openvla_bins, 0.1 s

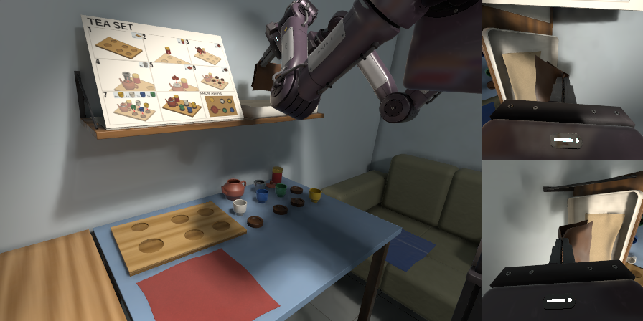R 230 -383 1060, -50 40 76, 36 90 -23, 2. L 80 -352 945, -50 41 76, -36 -90 24, 3. Base. Camera 502, 5 -95 -31

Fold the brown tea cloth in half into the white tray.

119 127 140 127 128 127 0 120 126 139 128 128 128 0 128 128 128
